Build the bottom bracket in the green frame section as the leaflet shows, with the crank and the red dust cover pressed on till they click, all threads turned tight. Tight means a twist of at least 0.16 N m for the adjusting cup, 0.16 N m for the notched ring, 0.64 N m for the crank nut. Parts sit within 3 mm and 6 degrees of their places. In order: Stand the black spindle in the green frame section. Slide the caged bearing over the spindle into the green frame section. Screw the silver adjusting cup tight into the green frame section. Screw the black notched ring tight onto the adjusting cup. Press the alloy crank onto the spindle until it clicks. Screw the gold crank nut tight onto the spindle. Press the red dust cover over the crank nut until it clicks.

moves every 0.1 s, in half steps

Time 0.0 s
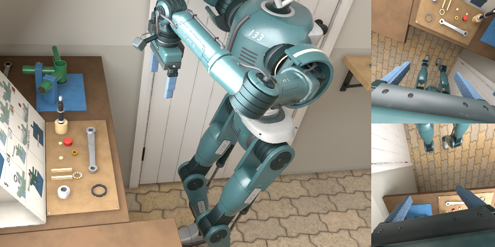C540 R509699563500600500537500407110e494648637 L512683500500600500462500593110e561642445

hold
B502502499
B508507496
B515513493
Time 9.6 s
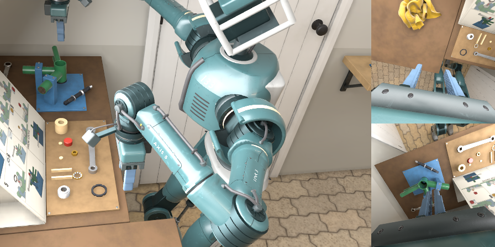C540 R429703570503600492509492401012e487666616 L498692420500600500476500597055e553664376

R530570515471570481500
R534582516467582477500
R536586517465588476500
R535588519464592474500
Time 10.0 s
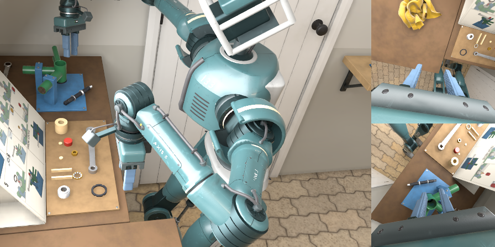C540 R437721574506593464449472419030e498675626 L498692420500600500476500597055e553664376

R533586520465592473500
R530584520467590471500
R530584520467590471500
R529584522468592470500
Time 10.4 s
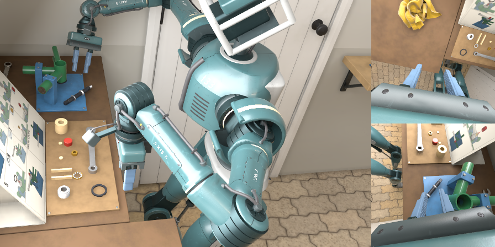C540 R443739578492581442406475477030e515680635 L498692420500600500476500597055e553664376

R526582525469592471500
R522578526474588473500
R519570526477578475500e541498509
R513554521484560482500e530502506 Le497502500
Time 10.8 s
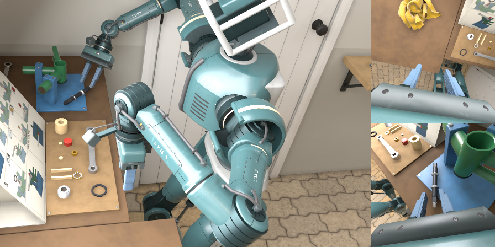C540 R448755584470573438408496539030e526679638 L498693420500600500476500597055e553664376

R508538515490540490500
R502522507496520496500
R503516503
R499508499500500500500
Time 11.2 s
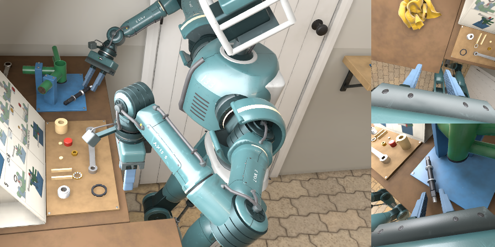C540 R449760585464572440414500551030e528679639 L498692420500600500476500597055e553665376

R499506499
hold
R500502500500500500470
hold
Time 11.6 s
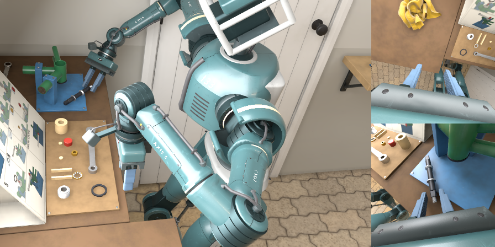C540 R449760585464572440414500551025e528680639 L498692420500600500476500597055e553665376

hold
hold
hold
hold
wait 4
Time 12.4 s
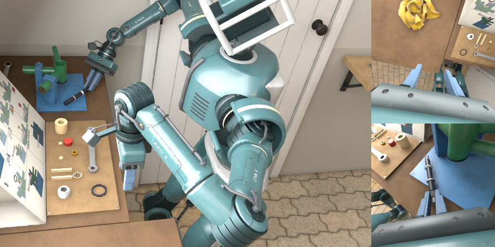C540 R448760585464572440414500551012e528680639 L498692420500600500476500597055e553665376

R497480497504490504500
R491458495510480510500
R480430492519466521500
R477412492528452529500
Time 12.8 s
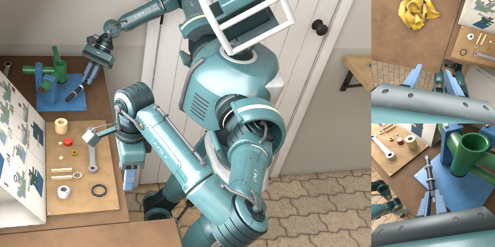C540 R446750584468575442407486533012e529679639 L498692420500600500476500597055e553665376

R474400492537440537500
R474402495542432543500
R472408495544426547500
R474418495544424547500
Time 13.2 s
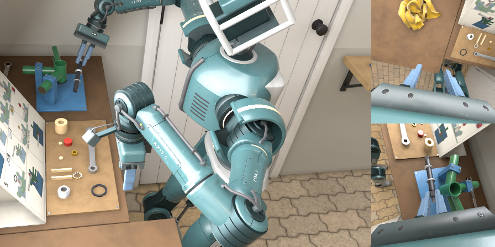C540 R441730583471583453414456475012e527678638 L498692420500600500476500597055e553665376

R474424495544426547500
R476426497544428547500
R473422497545430548500
R472420498548432548500
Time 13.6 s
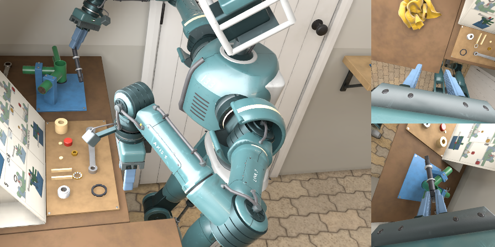C540 R435714582463586466459452423012e522678637 L498692420500600500476500597055e553665376

R467418497553436552500
R464420494553440555500
R463436490551448556500
R464456488546458554500
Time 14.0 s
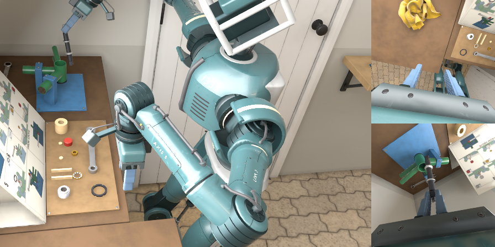C540 R428699581441578479510482402012e518677636 L498692420500600500476500597055e553665376

R471480490535470541500
R480498492523480528500
R491504495512488514500
R499502499
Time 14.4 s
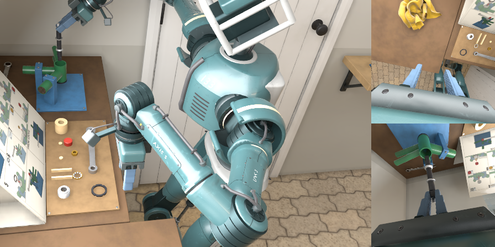C540 R424698580430569482525500403012e519677636 L498692420500600500476500597055e553665376

R500500500500500500500
R500500500
hold
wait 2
R503506500499500501500
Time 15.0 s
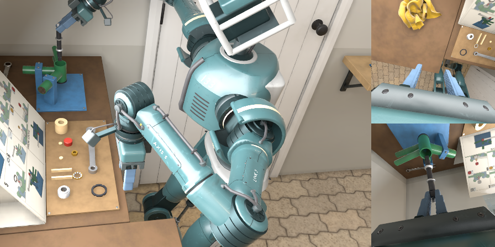C540 R424698580430570482524500403012e519677636 L498692420500600500476500597055e553665376

R503516500
R504526501
R501534501
R501540501
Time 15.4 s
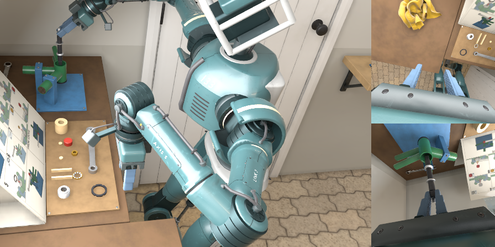C540 R424703580430569482524499403012e520678637 L498692420500600500476500597055e553665376

R500540500
R501540499
R501538499
R501540501
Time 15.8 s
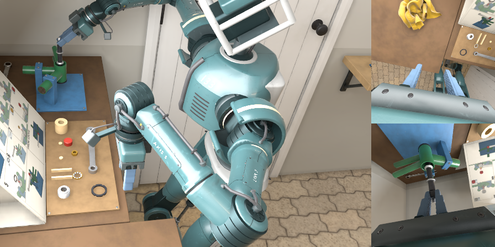C540 R424712580430569482524500403012e521678637 L498692420500600500476500597055e553665376

R501538501
R500534500
R501528499
R501516499
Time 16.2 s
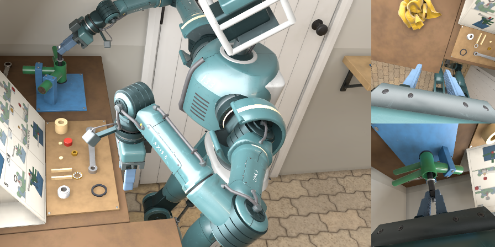C540 R424720580430569482524500403012e521678637 L498692420500600500476500597055e553665376

hold
hold
R500500500
R500504500
R500508500
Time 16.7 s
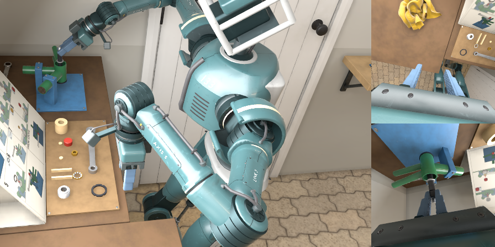C540 R424721580430569482524500403012e521678637 L498692420500600500476500597055e553665376

R500510500
R501512499
R501510499
R501510499
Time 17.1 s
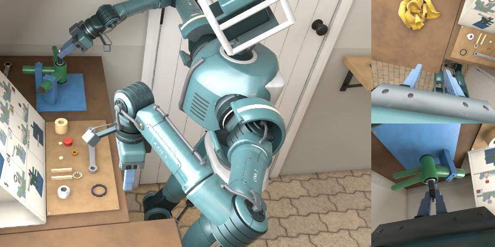C540 R424723580430569482524500403012e521678637 L498692420500600500476500597055e553665376

R500510500
R500510500
R501508499
R501508499
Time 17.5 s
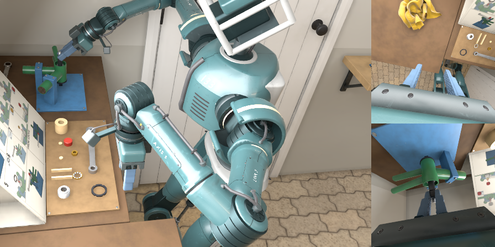C540 R424726580430569482524500403012e521679637 L498692420500600500476500597055e553665376

hold
hold
hold
R500500500499500501516
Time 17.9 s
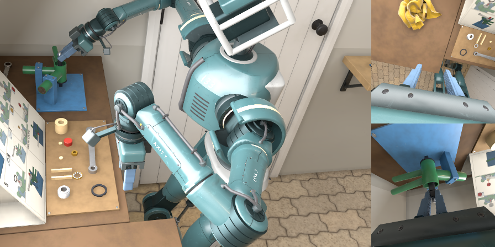C540 R424726580430569482524500403012e521679637 L498692420500600500476500597055e553665376

hold
R501500499500500500500
hold
hold
hold
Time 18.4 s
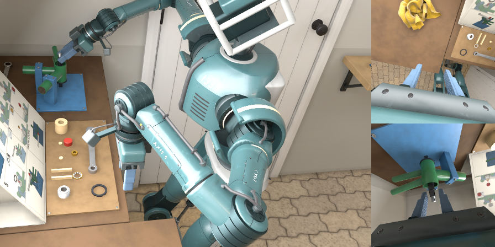C540 R425726580430569482524500403028e521679637 L498692420500600500476500597055e553665376

R501494501
R506486503
R513472504
R517456505
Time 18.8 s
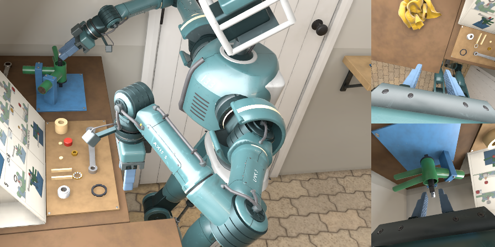C540 R426722580430569482524500403028e522678637 L498692420500600500476500597055e553665376

R520462494500500497512
R516490474500500492500
R517518447498502484500
R520532423498504476500
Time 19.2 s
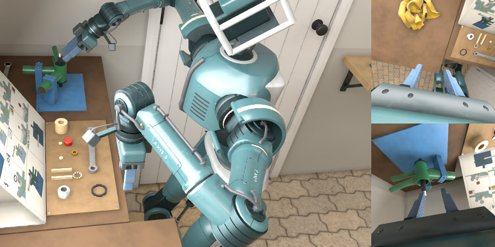C540 R430721573435574482523497403040e520678637 L498692420500600500476500597055e553665376

R528538403498504470500
R533542391498504468500
R535546387499506469500e396514444
R535546387499508469500
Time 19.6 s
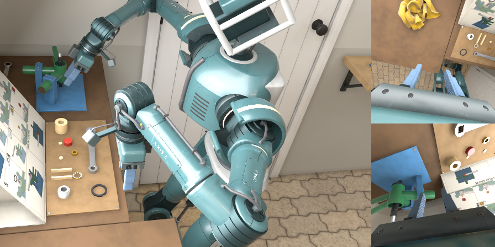C540 R437730550453587483518491402040e500682628 L498692420500600500476500597055e553665376

R533542389500508470500
R536542389503508470500
R536542389506510473500
R536542389505512474500
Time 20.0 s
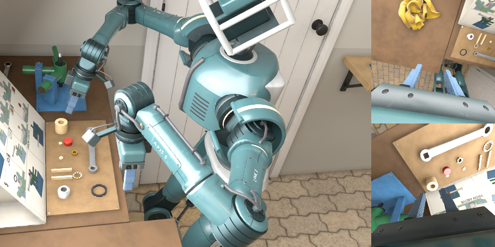C540 R444739526471595489509491401040e480686608 L498692420500600500476500597055e553665376

R535540387503512476500
R536538389503512476500
R538540387506512479500
R538540387508514480500
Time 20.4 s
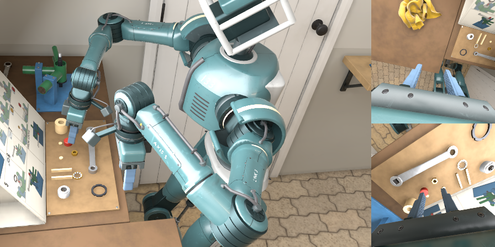C540 R452748502487599495498495400040e468692583 L498692420500600500476500597055e553665376

R535536393506514481500
R534534400505514483500
R529528417504512487500
R519520439503508491500
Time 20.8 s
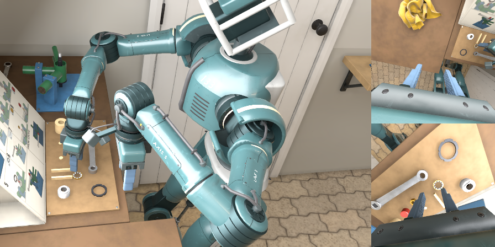C540 R458755482498600500487500401040e466697559 L498692420500600500476500597055e553665376

R512512464501504496500
R505504486
hold
hold
hold
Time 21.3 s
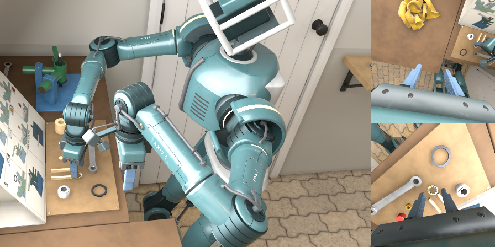C540 R459756479500600500486500401040e467698554 L498692420500600500476500597055e553665376

hold
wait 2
R499514501
R500528503
R500532503
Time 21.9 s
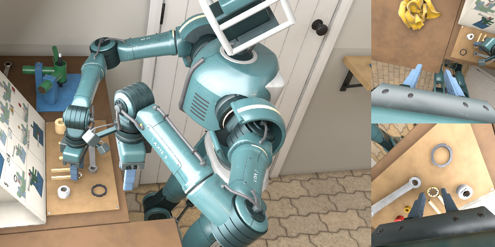C540 R459759479500600500486500401040e467699554 L498692420500600500476500597055e553665376

R500526503
R500516500
R500506500
hold
R500500500499502499486
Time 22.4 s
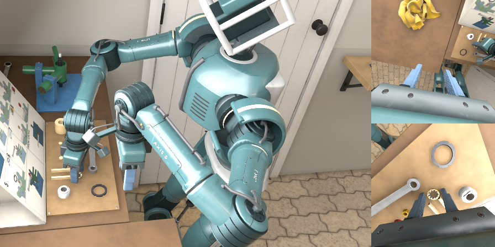C540 R459762480500600500487500401040e468701554 L498692420500600500476500597055e553665376

hold
R500500500500500500500
hold
hold
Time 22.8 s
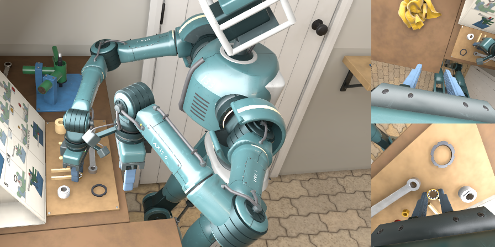C540 R459762479500600500486500401028e468701554 L498692420500600500476500597055e553665376

hold
R499478501
R496452507
R489424526500498500500
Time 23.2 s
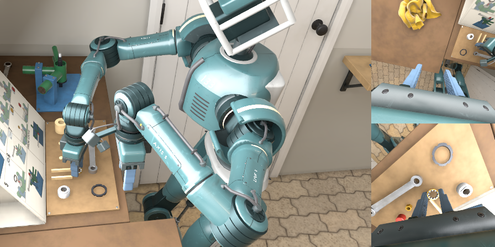C540 R459755481500600500486500401028e467698555 L498692420500600500476500597055e553665376

R483412550500494500500
R474412572500490500500
R470424587500488500500
R465436599500488500500
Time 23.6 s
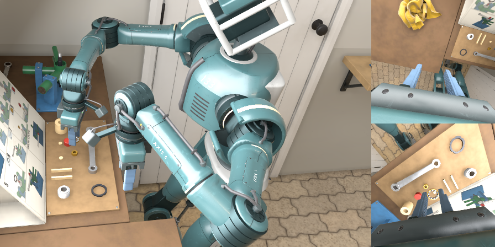C540 R453738497499600499494499400028e465689569 L498692420500600500476500597055e553665376

R462444604500488500500
R462452607501488499500
R462460610501486499500
R461464612501486499500
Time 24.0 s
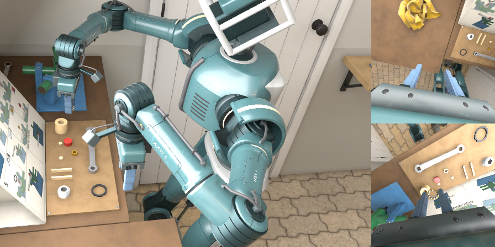C540 R445728520500600499503499400028e469684589 L498692420500600500476500597055e553665376

R460468613501488501500
R461472612501488501500
R461474614501488499500
R461476614501488499500
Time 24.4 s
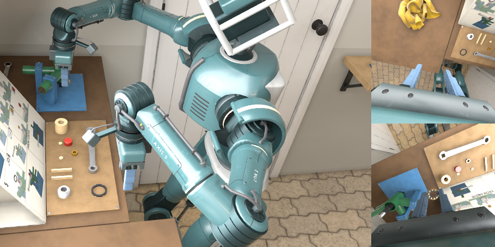C540 R437722544500600500512500401028e477681605 L498692420500600500476500597055e553665376

R458478614500486500500
R460482616500486500500
R461486614501488501500
R464490603501490501500
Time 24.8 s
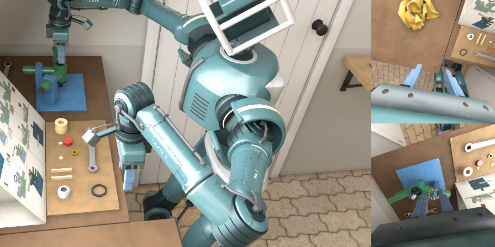C540 R429718569500600499521499402028e485680615 L498692420500600500476500597055e553665376

R469496589500492500500
R479506560
R488514533e504496507
R496512510
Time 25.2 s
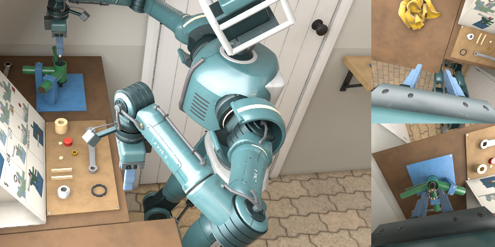C540 R425720580500600499524499403028e488679618 L498692420500600500476500597055e553665376

R499504501501500501500
hold
hold
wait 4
R500502500
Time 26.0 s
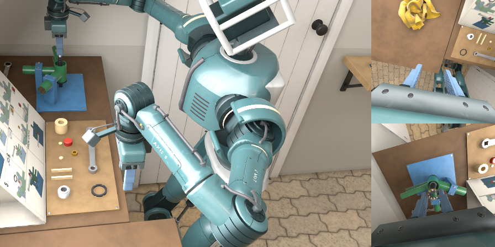C540 R425720580500600500524500403028e488679619 L498692420500600500476500597055e553665376

R500506500
R500510500
R501512501
R501512501
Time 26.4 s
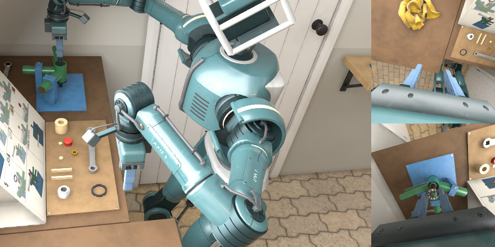C540 R425722580500600500524500403028e489679619 L498692420500600500476500597055e553665376

R500512500
R499512499
R500512500
R500510500
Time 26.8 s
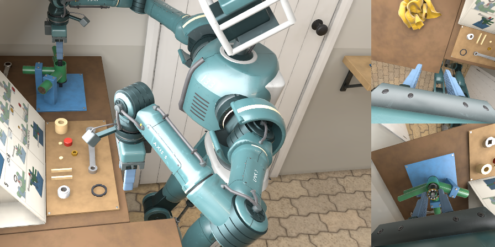C540 R425724580500600500524500403028e489680619 L498692420500600500476500597055e553665376

R500510500
R500512500
R500512500
R500512500
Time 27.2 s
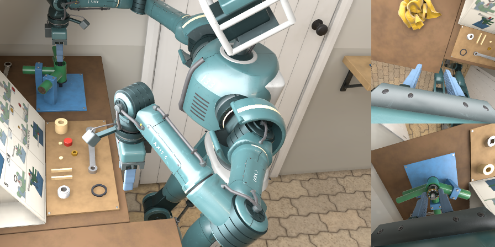C540 R425727580500600500524500403028e489681619 L498692420500600500476500597055e553665376

R500512500
R500512500
R500510500
R500512500
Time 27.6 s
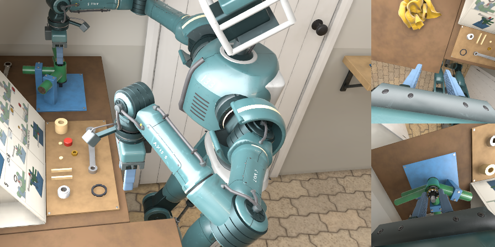C540 R425729580500600500524500403028e489682619 L498692420500600500476500597055e553665376

R500512500
R500510500
R500508500
R500506500
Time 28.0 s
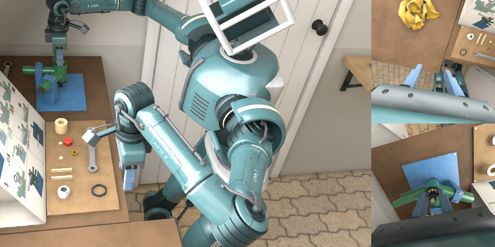C540 R425731580500600500524500403028e489682619 L498692420500600500476500597055e553665376

R500504500
hold
hold
R500498500500500500512
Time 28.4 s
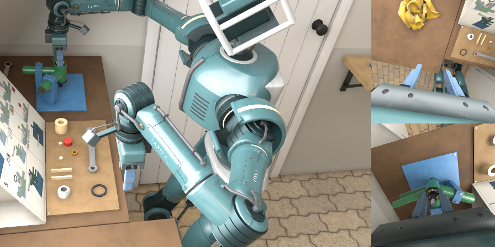C540 R425732580500600500524500403029e489683619 L498692420500600500476500597055e553665376

hold
hold
hold
R500498500
R500480500
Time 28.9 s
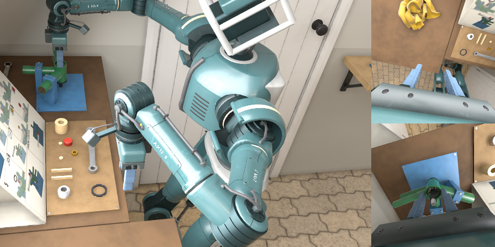C540 R425731580500600500524500403040e489682619 L498692420500600500476500597055e553665376

R501456499
R501442490
R505444477
R513454449
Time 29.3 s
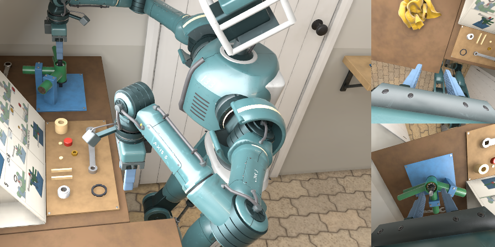C540 R425721578500600500524500403040e488680618 L498692420500600500476500597055e553665376

R520462414500500500505
R526472390
R529482379e459488450 Le500500500
R529492379
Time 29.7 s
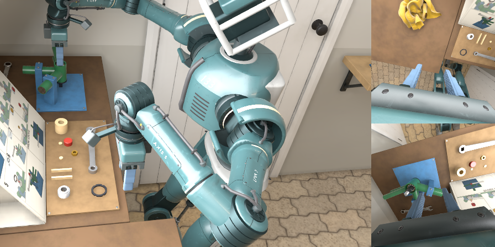C540 R431715556500600500524500403045e481678610 L498692420500600500476500597055e553665376

R529496379
R530502377
R530506377
R529510379
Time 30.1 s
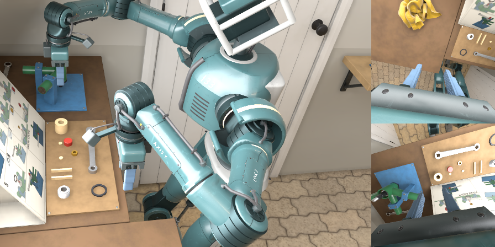C540 R437715530500600500524500403045e471677595 L498692420500600500476500597055e553665376

R529514379
R529520379
R530524380
R529528382
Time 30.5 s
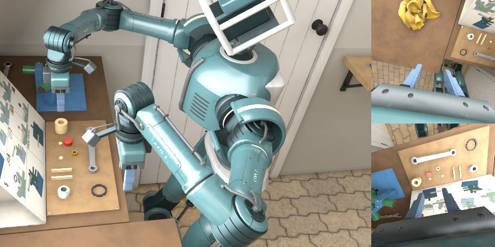C540 R443719504500600500524500403045e465678575 L498692420500600500476500597055e553665376

R527534383
R528544386
R528552389
R525564397
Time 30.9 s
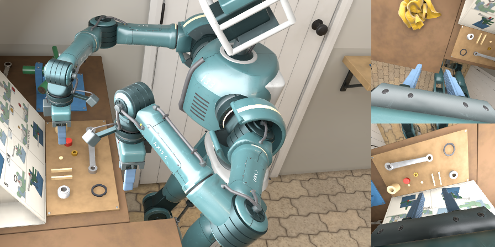C540 R449727480500600500524500403045e465682553 L498692420500600500476500597055e553665376

R524576404
R519590422
R512596443
R506586467
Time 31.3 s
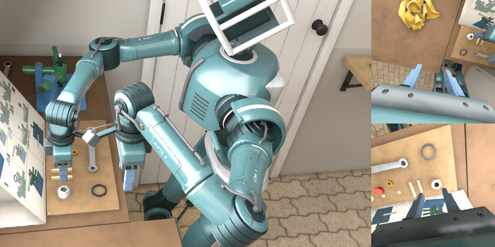C540 R453746463500600500524500403045e470690536 L498692420500600500476500597055e553665376

R501564487
R499536499
hold
hold
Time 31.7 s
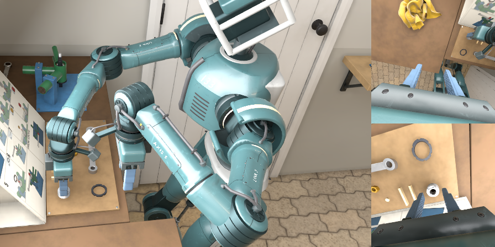C540 R453754461500600500524500403045e471694534 L498692420500600500476500597055e553665376

hold
R500500500
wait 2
R501510501
R501522501501500499500
R500524500
